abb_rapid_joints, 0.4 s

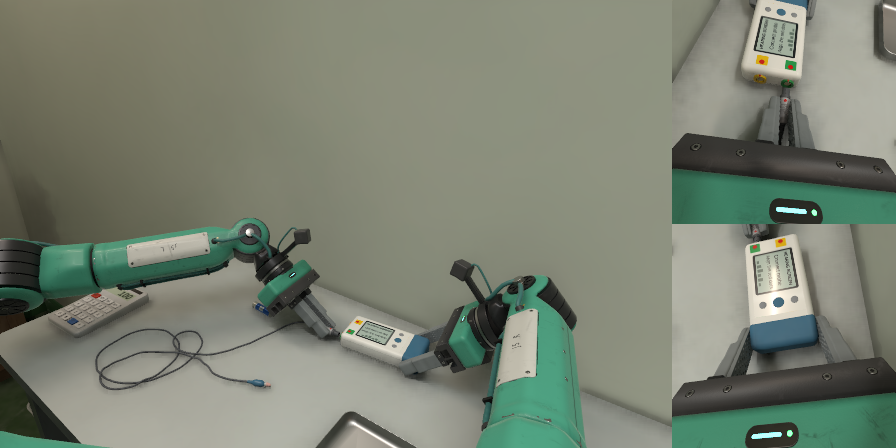R joints 47 38 -37 56 -81 87 -89, 691 -330 19, 0 75 -66, 100 0 -1, 70. L joints 50 0 -51 59 -101 61 -57, 670 -167 20, 0 -79 -62, -100 -1 0, 10. Torso joints 628. Camera 159 -461 458, 81 44 -38, 49 -87 3
T_ROB_R: MoveAbsJ [47.3,38.0,-36.9,56.0,-81.0,87.2,-88.9], vmax, fine, tool0;
T_ROB_R: g_MoveTo 69.8;
T_ROB_L: MoveAbsJ [49.8,0.4,-51.5,59.3,-101.5,61.2,-57.0], vmax, fine, tool0;
T_ROB_L: g_MoveTo 10.5;
Set_torso [628.0];

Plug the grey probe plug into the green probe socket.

T_ROB_R: MoveAbsJ [47.3,37.9,-36.8,55.9,-80.9,87.3,-89.0], vmax, fine, tool0;
T_ROB_R: g_MoveTo 59.8;
T_ROB_L: MoveAbsJ [49.9,0.1,-51.6,59.2,-101.6,61.0,-56.8], vmax, fine, tool0;
T_ROB_L: g_MoveTo 0.0;
